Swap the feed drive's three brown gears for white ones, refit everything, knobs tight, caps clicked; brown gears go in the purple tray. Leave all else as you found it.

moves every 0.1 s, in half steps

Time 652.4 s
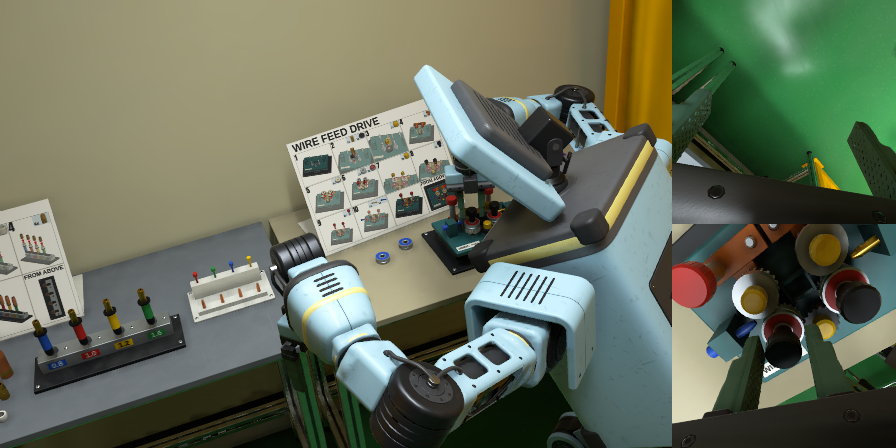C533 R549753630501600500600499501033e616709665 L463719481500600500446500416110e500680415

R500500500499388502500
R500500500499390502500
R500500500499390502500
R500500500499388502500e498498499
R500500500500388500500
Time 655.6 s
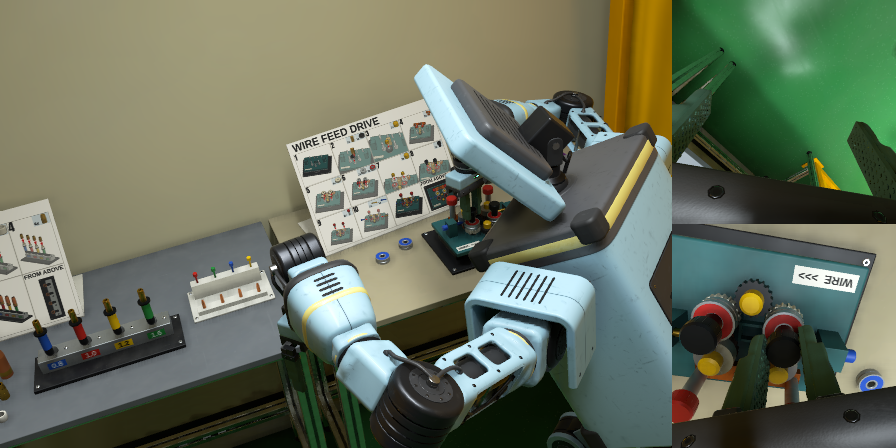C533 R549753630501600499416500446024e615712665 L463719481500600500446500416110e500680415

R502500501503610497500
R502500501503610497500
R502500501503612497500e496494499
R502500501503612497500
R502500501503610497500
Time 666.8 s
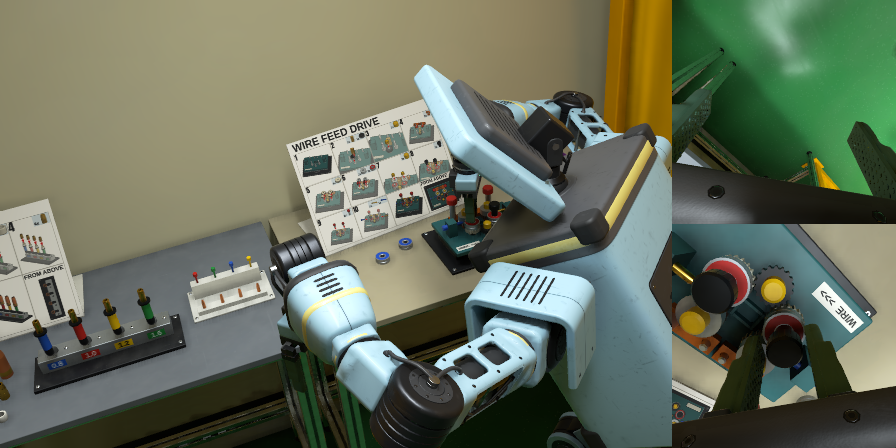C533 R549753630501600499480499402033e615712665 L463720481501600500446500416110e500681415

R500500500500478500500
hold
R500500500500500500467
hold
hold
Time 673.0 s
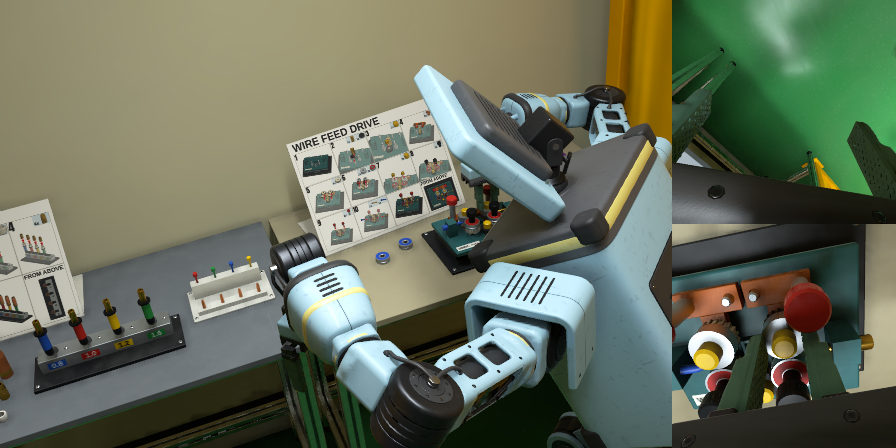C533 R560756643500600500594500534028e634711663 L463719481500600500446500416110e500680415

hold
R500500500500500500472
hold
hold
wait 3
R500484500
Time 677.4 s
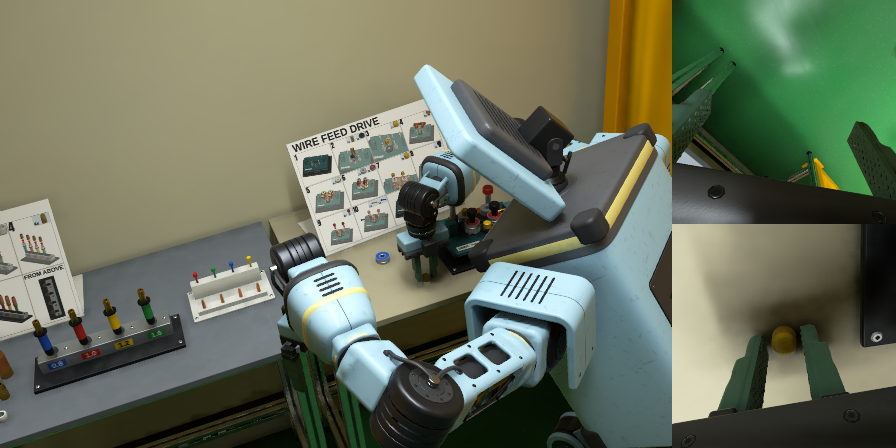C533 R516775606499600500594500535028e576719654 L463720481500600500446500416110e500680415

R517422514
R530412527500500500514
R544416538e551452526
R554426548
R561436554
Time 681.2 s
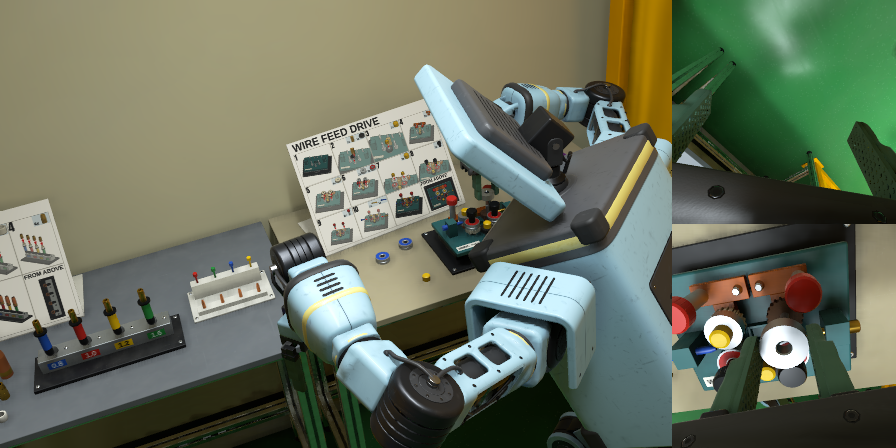C533 R559746643499600500594501533036e633708664 L463719481500600500446500416110e500680415

R457456481500512500500
R431474471501516498500
R412488463501520498500e399482504
R406504458500524500500
R406514458499526502500
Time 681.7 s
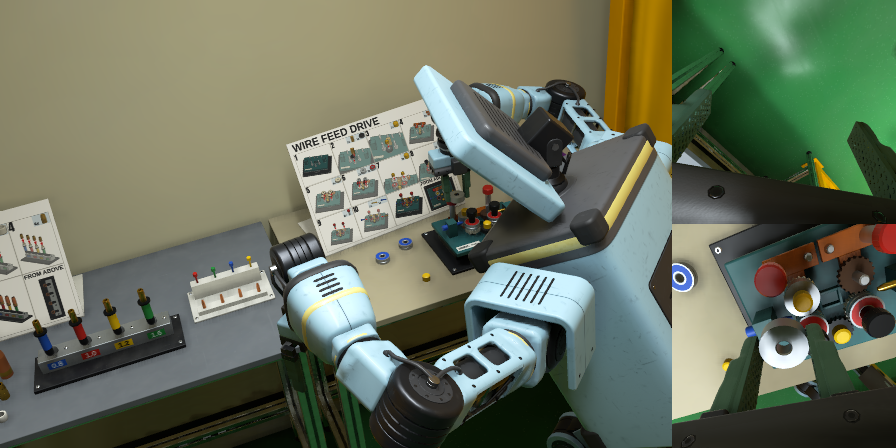C533 R538742634500600500599500515036e610704665 L463720481500600500446500416110e500680415

R409528460500528500500
R412540463502530501500
R419554466500528503500
R430568469499528502500
R443578475500526500500
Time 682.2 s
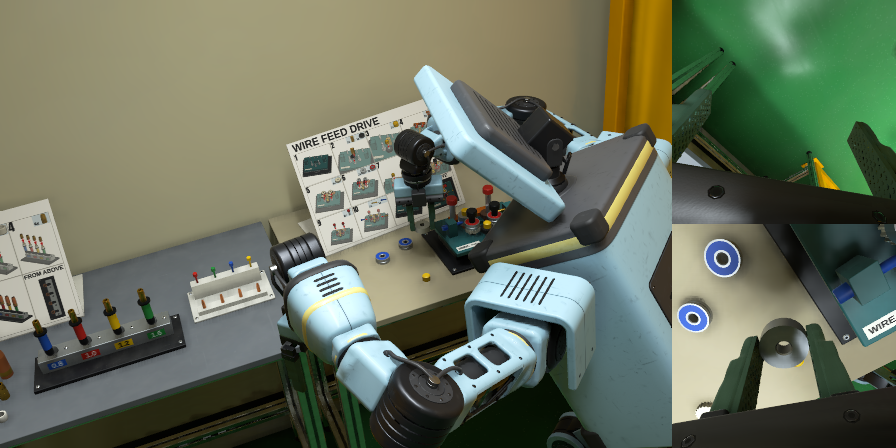C533 R517756625501600500599499489036e586709659 L463719481500600500446500416110e500680415

R457580481502524501500
R473566489500520503500
R488548496499516502500
R496524499500510500500
hold
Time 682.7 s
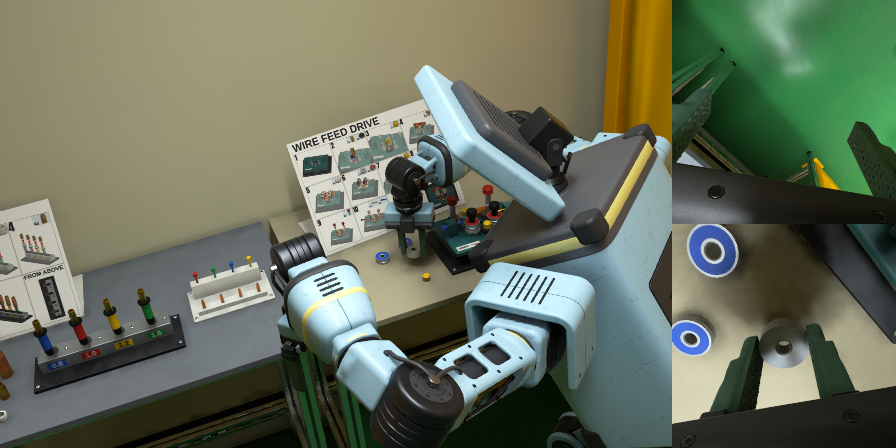C533 R511769623500600500597500474036e580716656 L463719481500600500446500416110e500681415

hold
hold
R502514501499500502500
R502528501
R503532500497500500500e506510502
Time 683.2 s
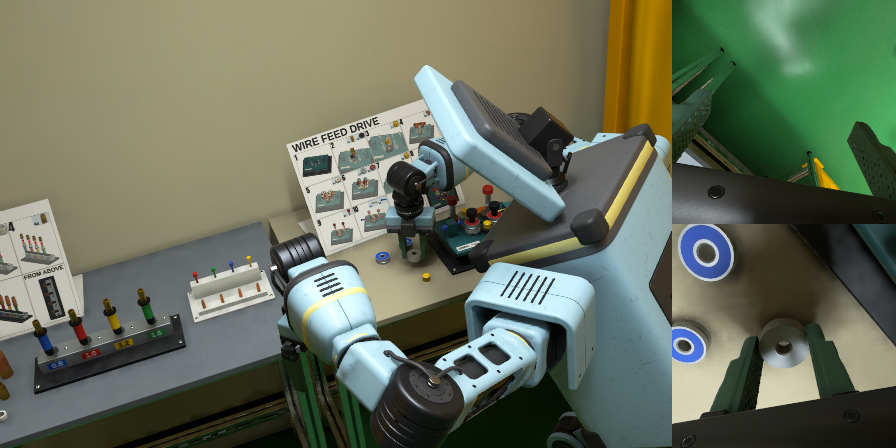C533 R512773623500600499597500474036e581718657 L463719481500600500446500416110e500681415

R500526500
R499518502
R500512500
hold
hold
hold
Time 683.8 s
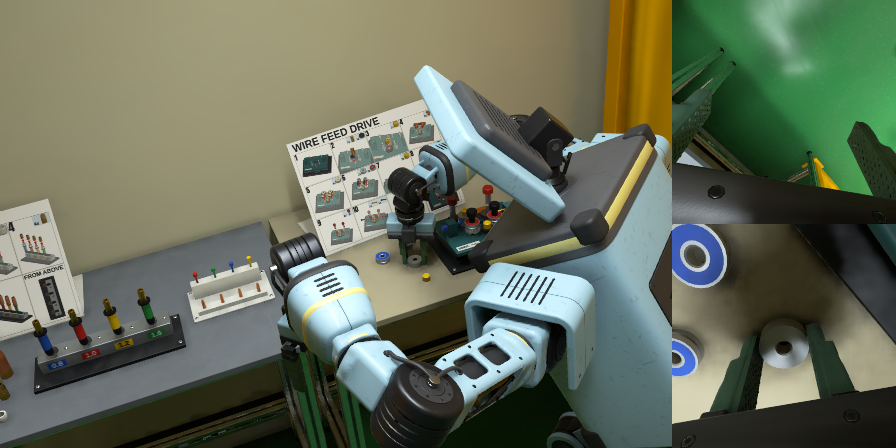C533 R512777623499600499597500474036e581719657 L463719481500600500446500416110e500681415

R500502500500500500514
R500502500500500500507
hold
hold
R500490500500498500500
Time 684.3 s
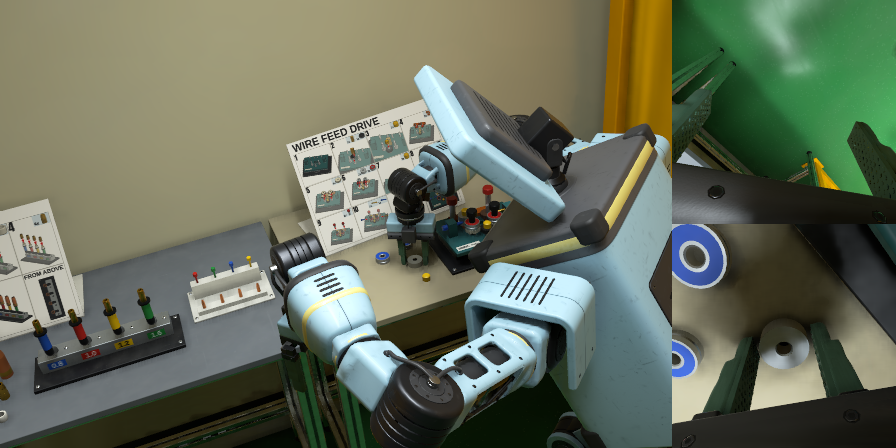C533 R512777623499600499597500474043e581719657 L463719481500600500446500416110e500681415

R502470501
R506446502500494500500
R513424506500486500500
R527414511500478500500
R542414518500472500500
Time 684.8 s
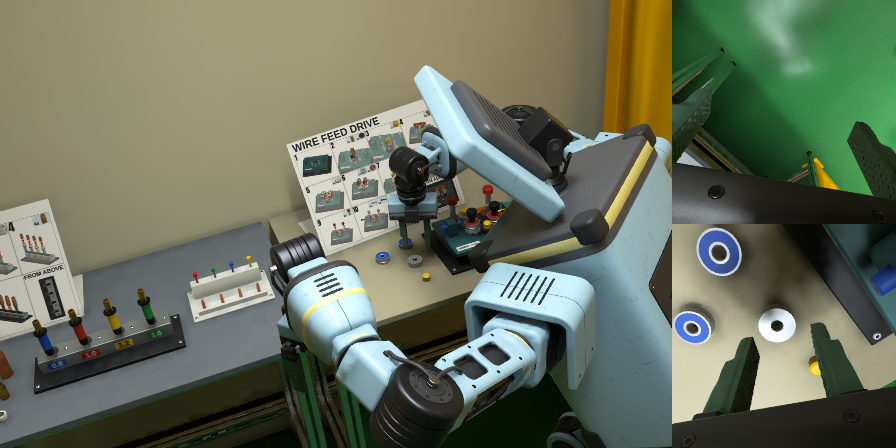C533 R515762624499600499599501484043e584713658 L463720481501600500446500416110e500681415

R557424525501468498500
R567436531501466498500
R578450534500466500500e578476521
R584460536500464500500
R587472539500464500500
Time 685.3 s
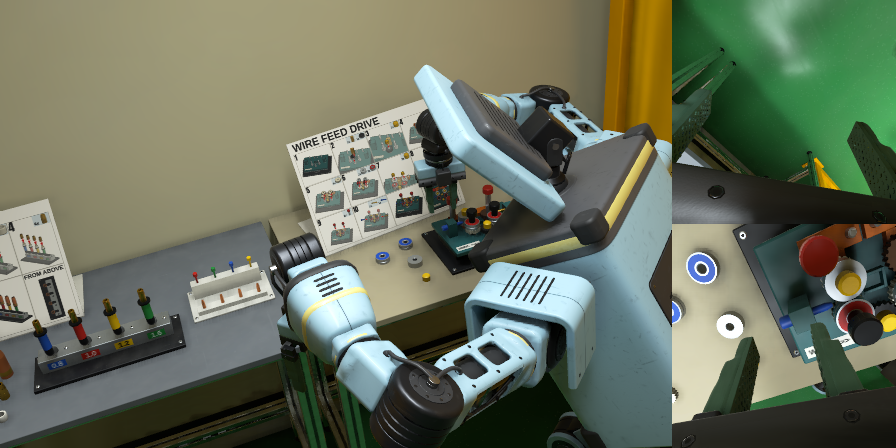C533 R534745632499600500599501516043e603705664 L463719481500600500446500416110e500680415

R588484540500466497500
R588496540501468498500
R585506538500468500500
R572512529500472500500
R549514522501478498500
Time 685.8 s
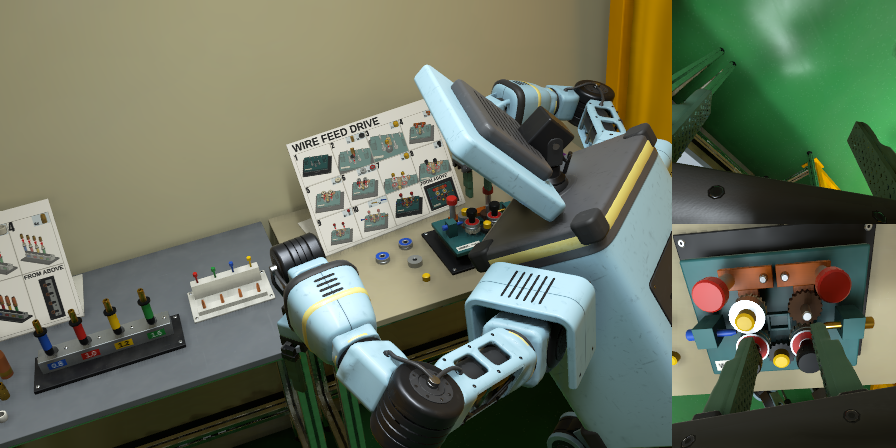C533 R557744642499600500589501545043e628707664 L463719481500600500446500416110e500681415

R528512513501484498500
hold
hold
hold
R500526500
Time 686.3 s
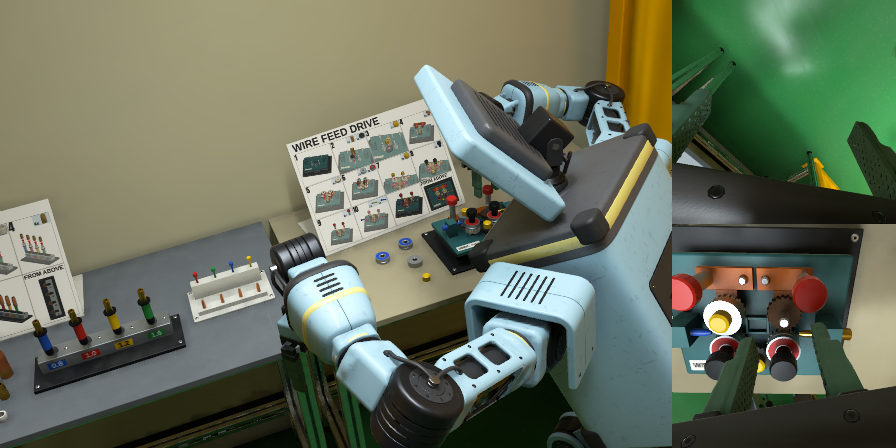C533 R560746643500600500586500551043e632708664 L463719481500600500446500416110e500680415

R500550500
R500564500
R500562500
R500548500
R498530499
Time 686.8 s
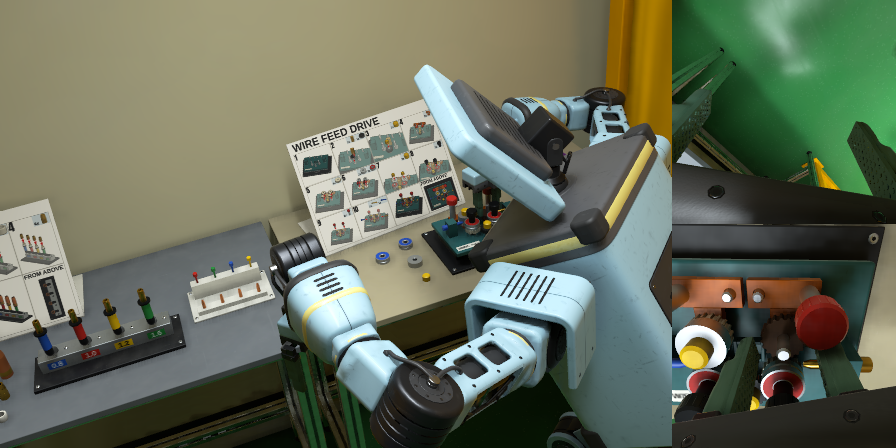C533 R560760643500600500586500551043e634712663 L463719481500600500446500416110e500680415

R500514500
R500504500
hold
R500500500498500499460
R500500500498500499460
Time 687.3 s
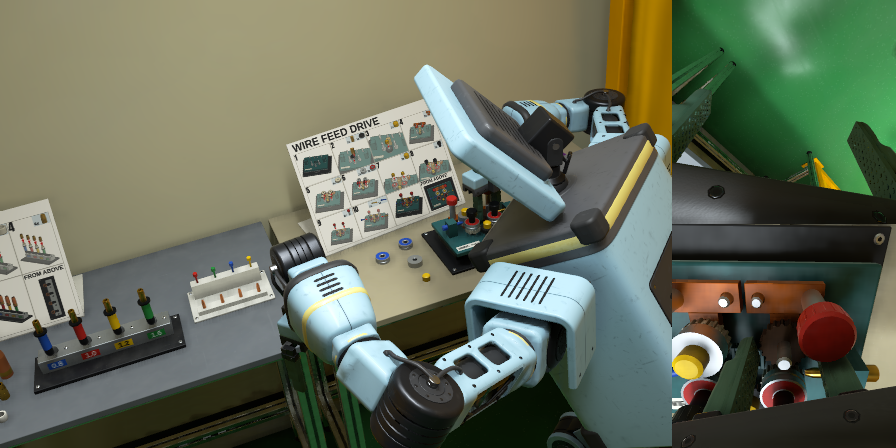C533 R560762643500600500586500551036e634713663 L463719481500600500446500416110e500680415

R500500500500500500464
hold
hold
hold
R500480500e497486500
R500456500
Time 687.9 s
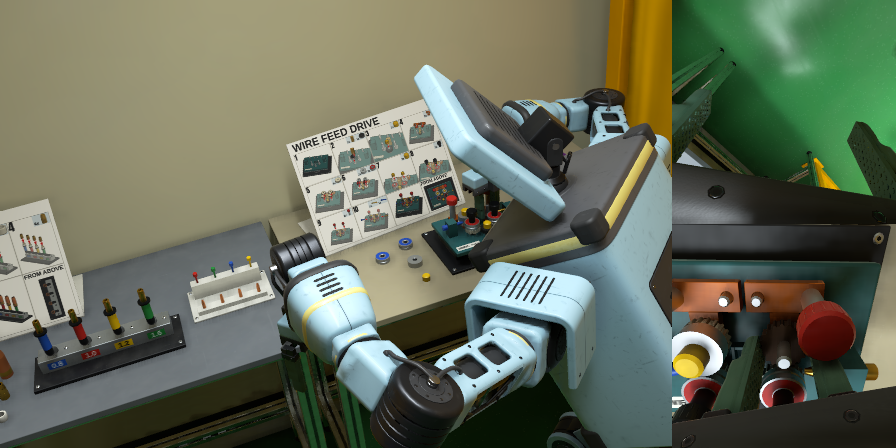C533 R560761643500600500586500551034e634712663 L463720481501600500446500416110e500680415

R500430500
R500416503
R503424512500500500500
R509444527
R520468555502502501500
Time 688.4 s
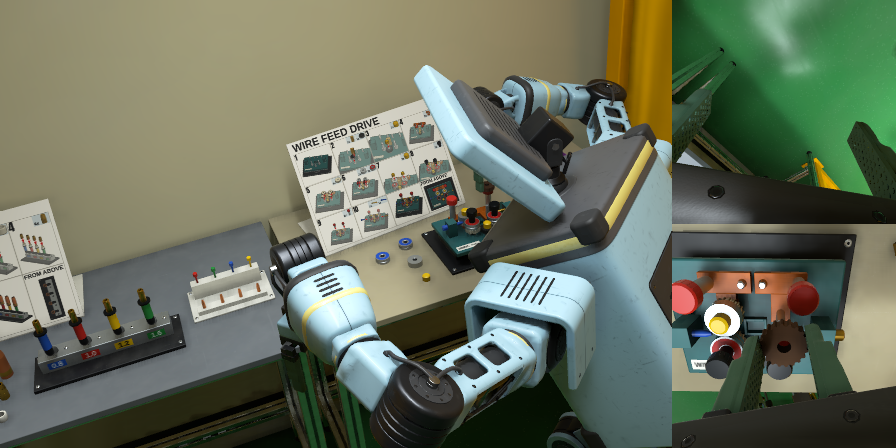C533 R561742646500600500586500551034e633707663 L463720481500600500446500416110e500680415

R530488581502504501500
R536502596503504503500
R535510600504504501500
R534516599504506501500
R533522596504506501500
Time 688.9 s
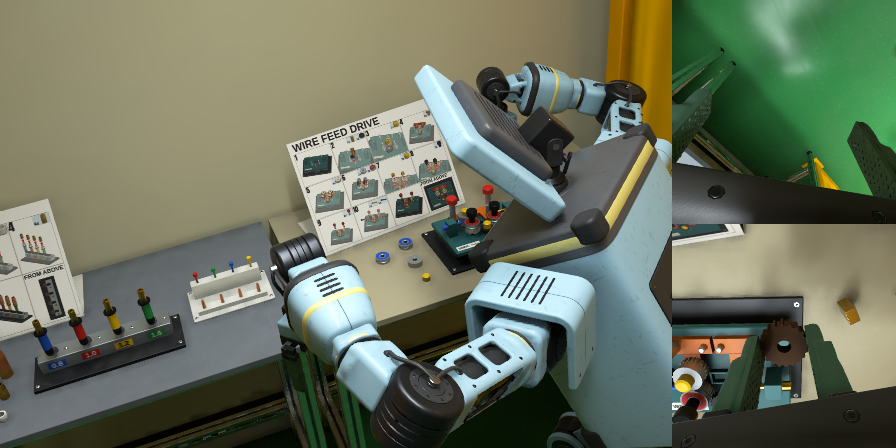C533 R570742671498600502588500547034e644709661 L463719481500600500446500416110e500681415

R535524597506506502500
R535528597506506502500
R533530596506504502500
R535532594506504502500
R533534593504506501500
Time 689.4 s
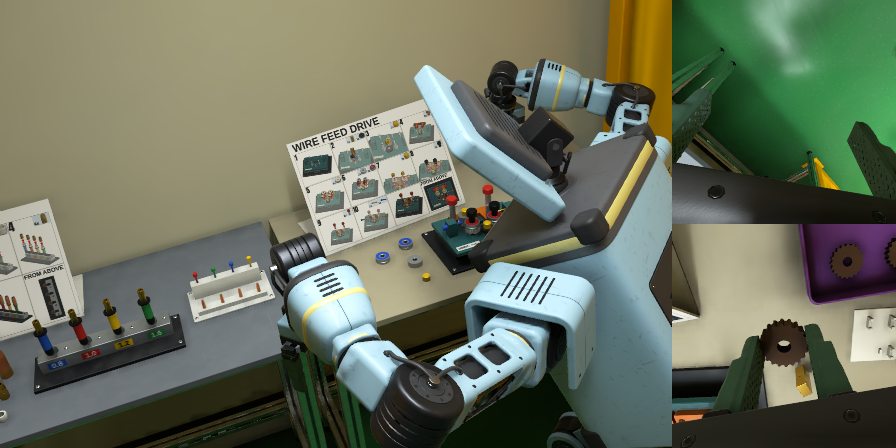C533 R580750697497600506590500543034e649710659 L463719481500600500446500416110e500681415

R533536593504506501500
R531538589504504501500
R527538581505504504500e485500506 Le499500502
R520532562e485498506
R512520543504502501500
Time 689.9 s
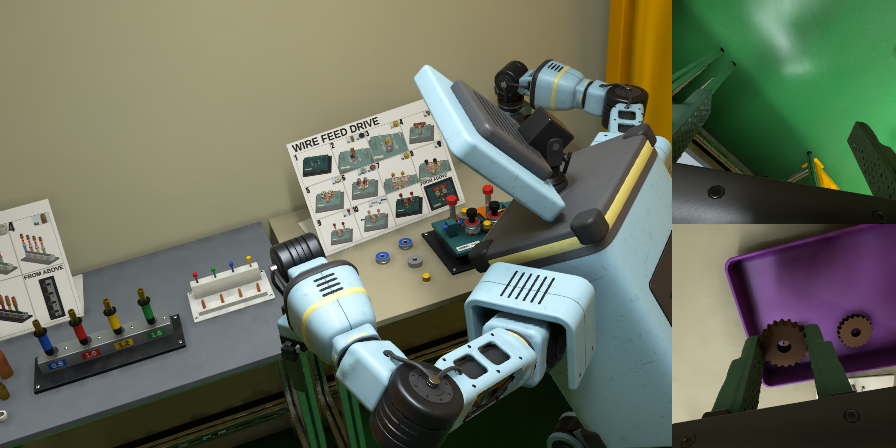C533 R589759719495600508592501539034e646711660 L463719481500600500446500416110e500681415

R504512521
hold
R500500500
hold
R500502500
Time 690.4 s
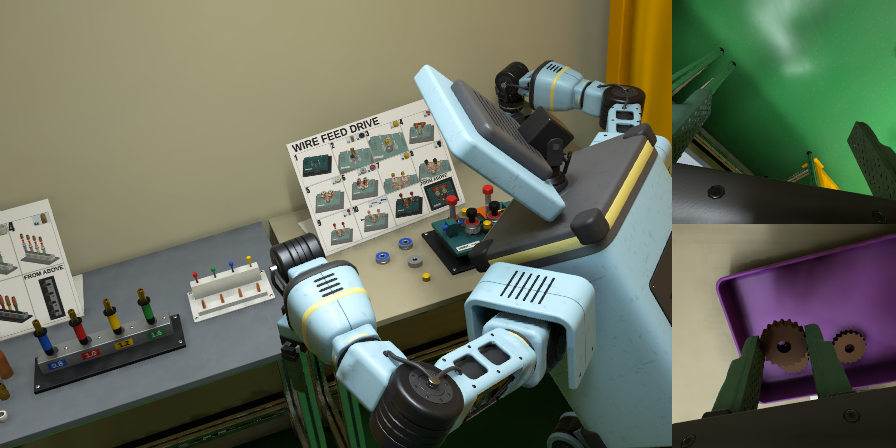C533 R589761721496599510592500539034e645711660 L463720481500600500446500416110e500681415

R500516497500502500500
R499532494
R500548497
R500554500
R500548500
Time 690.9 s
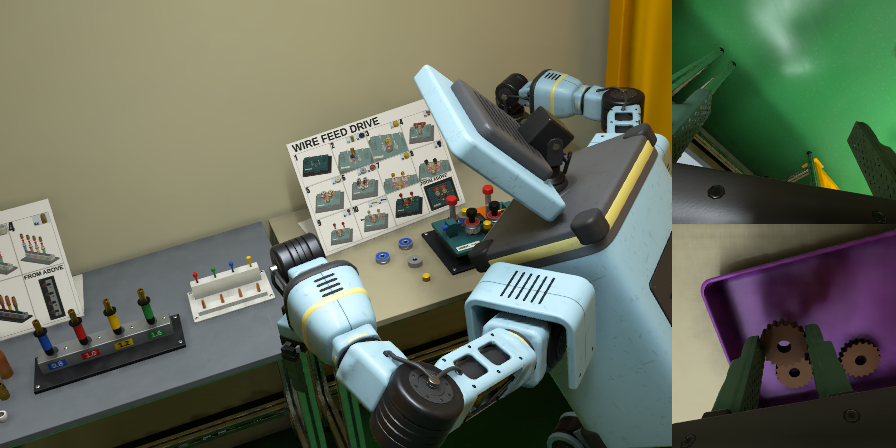C533 R589770721496599510592500538034e645713660 L463720481500600500446500416110e500681415

R500536500
R498524499
R501516498500500500515
R500508500500500500509
hold
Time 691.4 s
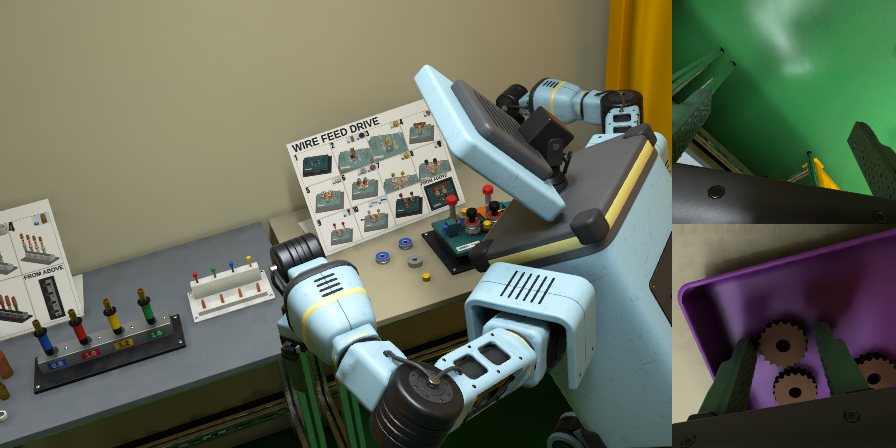C533 R589776721496599510592500538044e645714660 L463719481500600500446500416110e500681415

hold
hold
hold
R500476500
R497450497
R488430486
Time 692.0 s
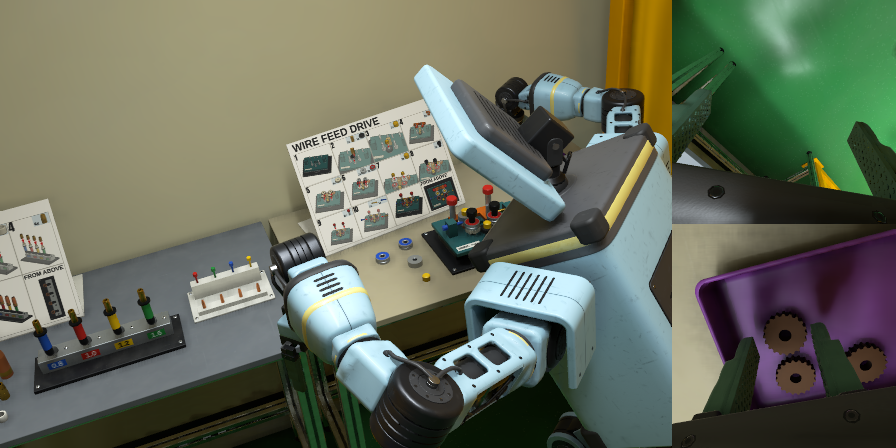C533 R589769720496599510592500538043e645713660 L463719481500600500446500416110e500681415

R475422470
R458428451
R443440434498498499500
R435452425
R433460421e475490508
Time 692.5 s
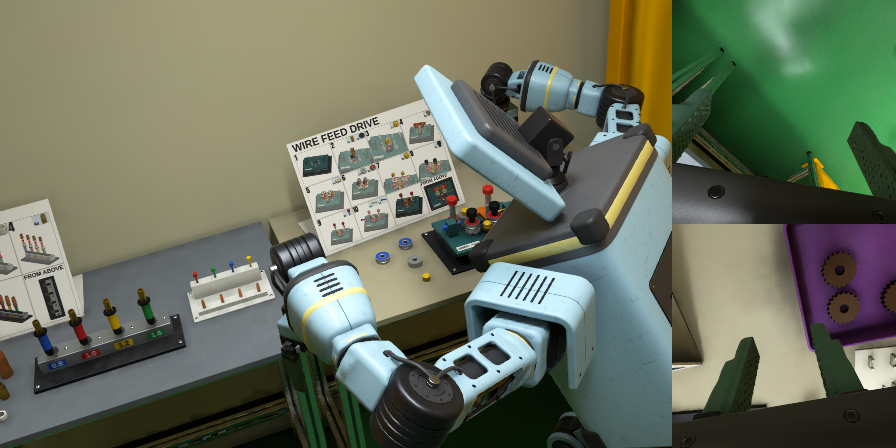C533 R575752704496599510592500539043e643711661 L463719481500600500446500416110e500681415

R430466418497500500500e468488511
R428470417496498499500e460490512
R429476415
R429480415
R428484414497498500500
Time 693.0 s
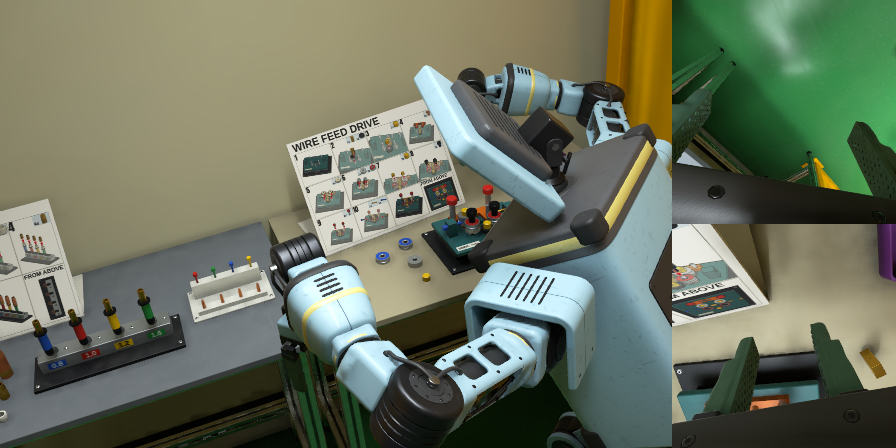C533 R555745681496600508592500540043e632708664 L463719481500600500446500416110e500681415

R428488414496498499500
R427490416
R427492416498498499500e423488503
R428496414497498497500e422488499
R428498414e420492495
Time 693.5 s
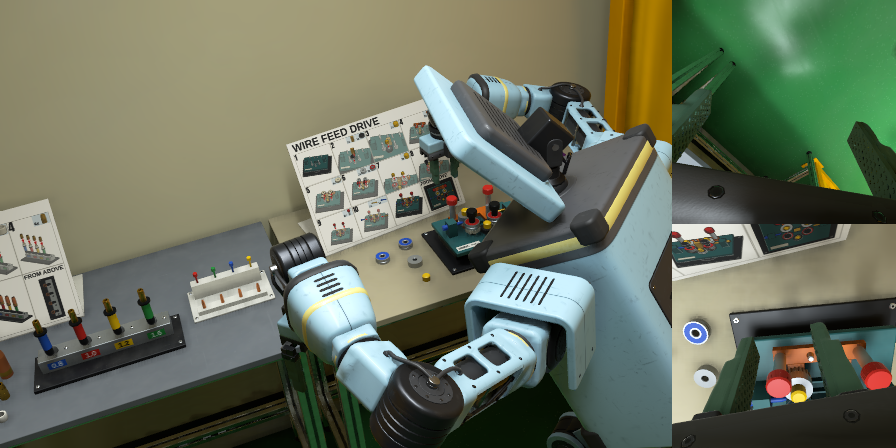C533 R535743658498600505591500541043e613706665 L463719481500600500446500416110e500681415

R428502414497498500500e416494489
R428506414497498500500
R428510414
R427512416498498499500
R428516417
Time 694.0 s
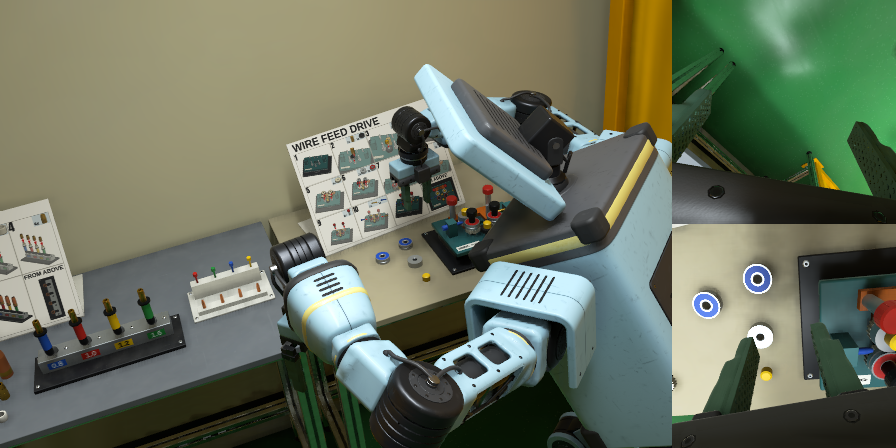C533 R515745635499600504591500542043e589706660 L463720481501600500446500416110e500680415

R429520415497498500500
R429524415
R430528418497500500500e416506451
R430532418498498499500e424506447
R431536419
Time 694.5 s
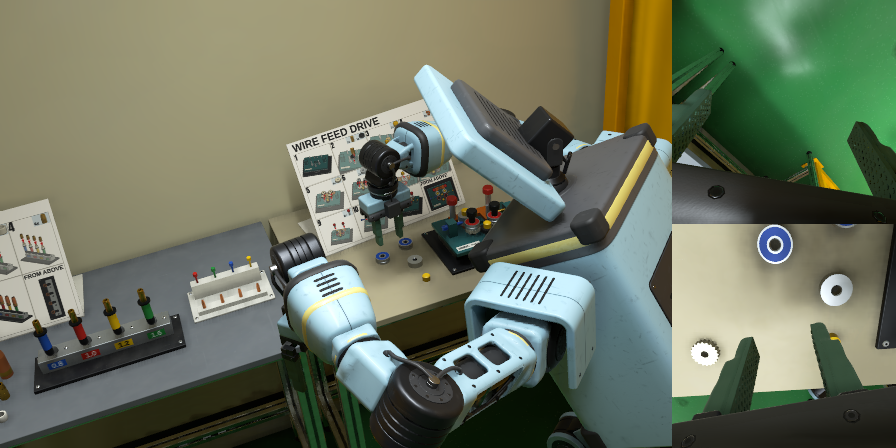C533 R496753613500600502590500544043e566708648 L463719481500600500446500416110e500681415

R433542421499498502500
R435552425
R438556430497500500500
R444556435
R458548451
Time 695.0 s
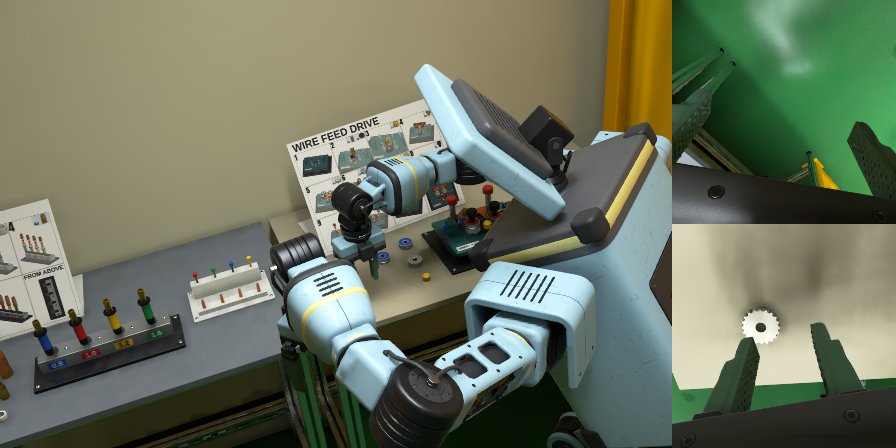C533 R479767593500600500590500544043e549714630 L463720481500600500446500416110e500680415

R472534467499498502500
R486518486
hold
hold
hold
R497510503
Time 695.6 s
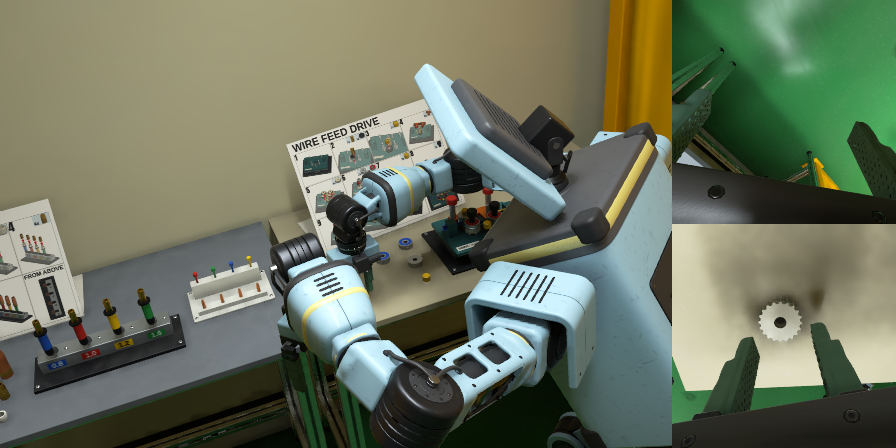C533 R477770591500600500589500545043e546717625 L463719481500600500446500416110e500680415

R494520508
R494524508
R495524506
R497520503
R500514503
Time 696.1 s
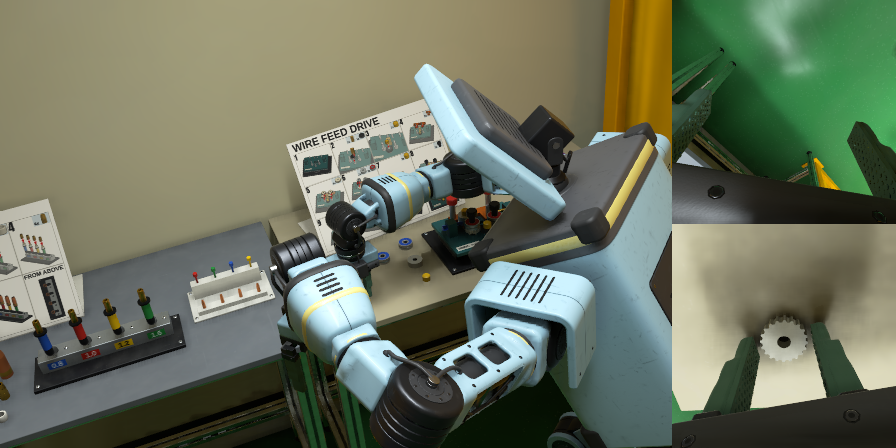C533 R476776592500600500589500545043e546720624 L463719481500600500446500416110e500680415

R500506500
R500502500
R500500500500500500460
R500500500500500500460
R500500500500500500465
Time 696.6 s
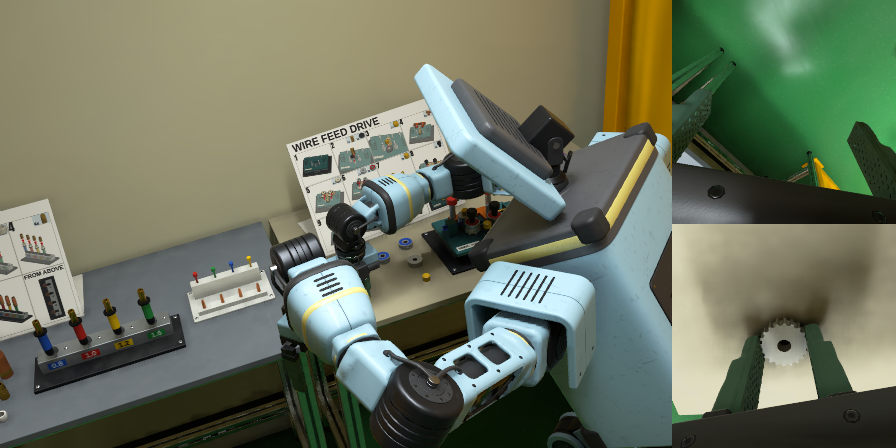C533 R476777592500600500589500545034e546720624 L463719481500600500446500416110e500680415

hold
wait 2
R500482500
R506462502
R526450516
R549450532
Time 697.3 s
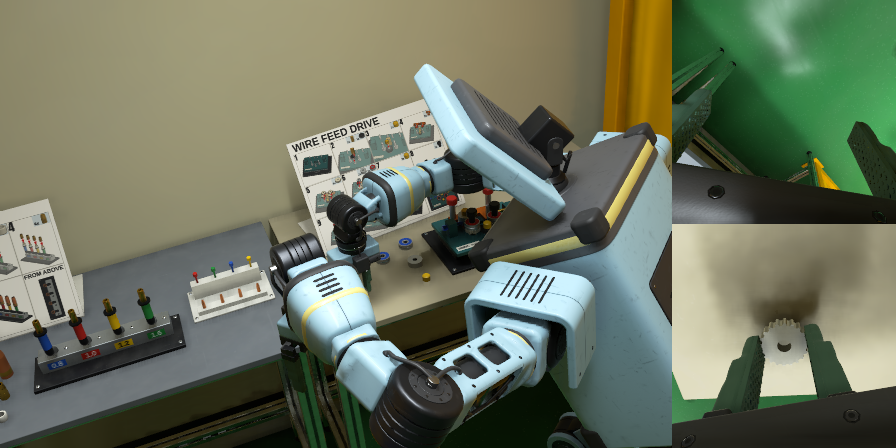C533 R478770593499600500589501545033e547717627 L463720481501600500446500416110e500680415

R569452545501498498500
R579454548
R582458551
R584460552498498499500
R586462553
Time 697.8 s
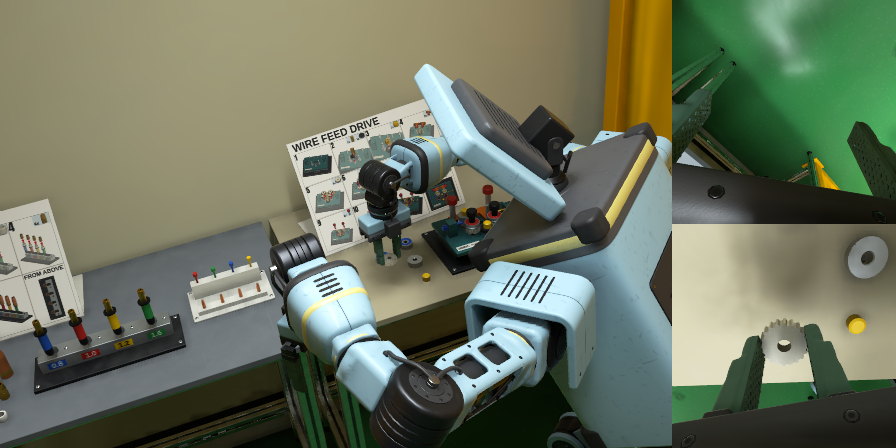C533 R498758606499600500589501546033e564712646 L463720481501600500446501416110e500680415

R586464553500498497500
R586466553500498497500e578482550
R586468553498496499500e588482547
R587470554
R587470554
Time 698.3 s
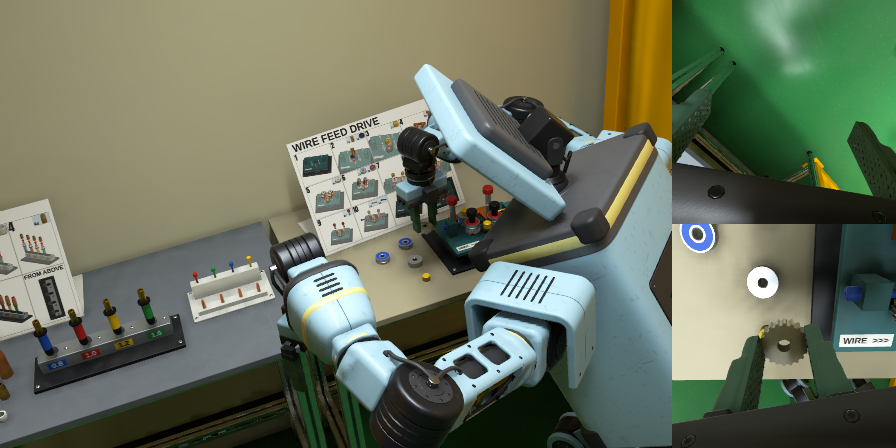C533 R522749620499600500588501548033e587708659 L463719481500600500446500416110e500680415

R588476553500498497500
R588476553
R587480554501496498500
R589484556
R587494554
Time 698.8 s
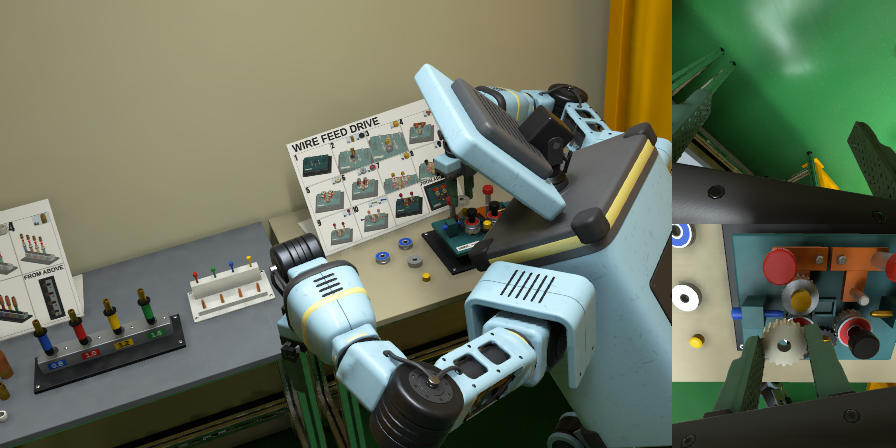C533 R546743635499600501586500550033e614707665 L463720481501600500446500416110e500680415

R579502548498498499500
R560510538
R537514524
R517510511
R505504504
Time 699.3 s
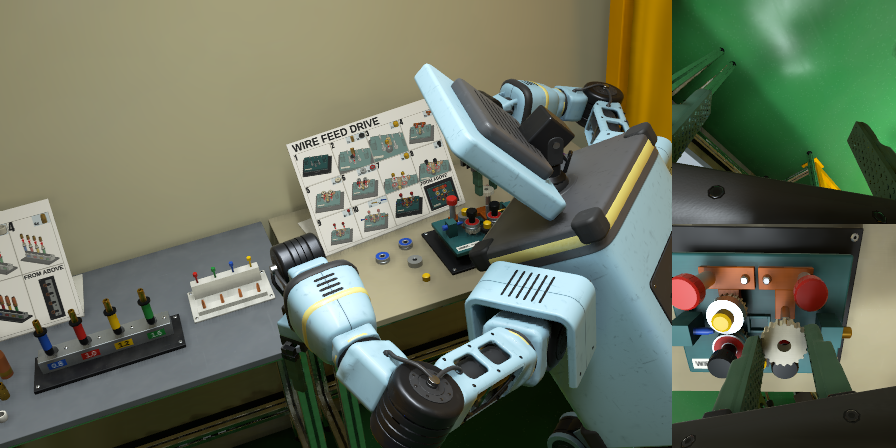C533 R560745643500600500586500551033e632709664 L463719481500600500446500416110e500680415

hold
R500500500
R500502500
R500518500
R501536498
R501538498
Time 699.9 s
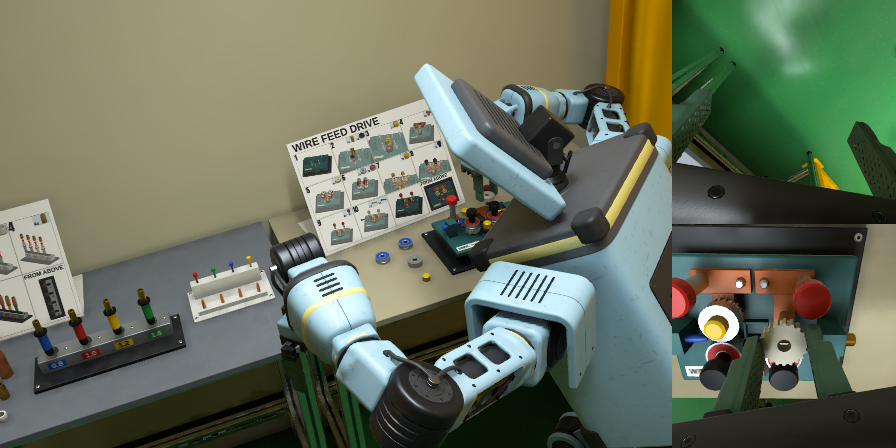C533 R560750643500600500586500551033e632710664 L463720481500600500446500416110e500680415

R500530500
R500524500
R500526500
R500532500
R500536500
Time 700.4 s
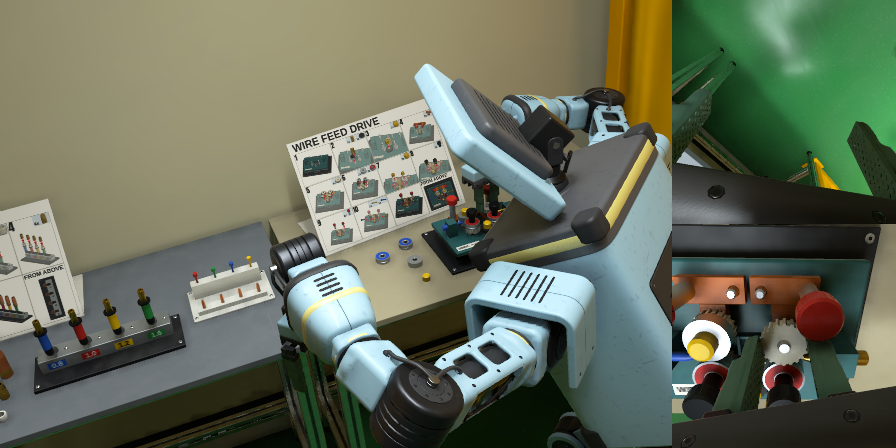C533 R560758643500600500586500551033e633712663 L463719481500600500446500416110e500680415

R500532500
R500524500
R500512500
hold
hold
R500504500500500500514
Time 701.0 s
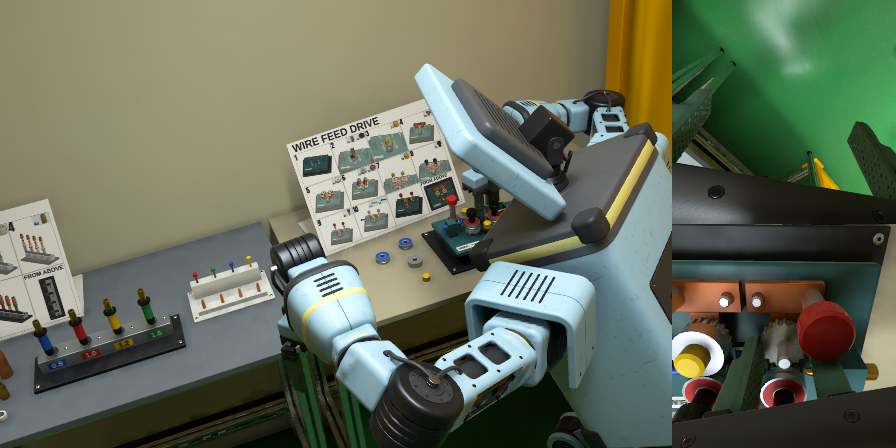C533 R560762643500600500586500551033e634714663 L463719481500600500446500416110e500680415

R500504500500500500509
hold
R500500500
R500496500
R500478500e502486501
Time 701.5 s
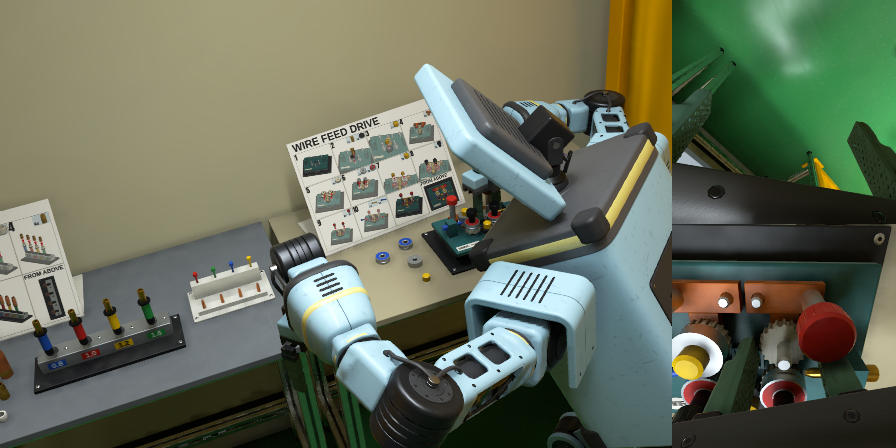C533 R560762643500600500586500551042e634714663 L463720481500600500446500416110e500680415

R500454500
R500428500
R496416499
R479428491500508500500
R457448481500516500500
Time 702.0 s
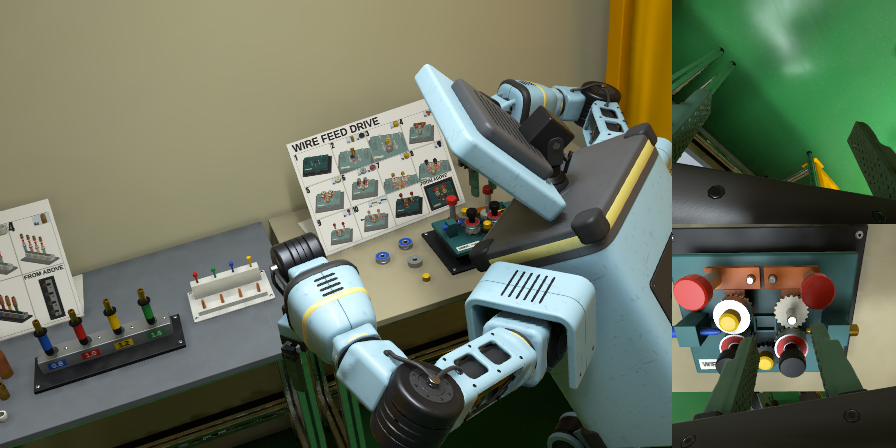C533 R557743642499600500588500547042e630708664 L463719481500600500446500416110e500680415

R430468469501522498500
R409482460501526498500e391482502
R400498456500532500500
R401512457500536500500
R404532459500536500500
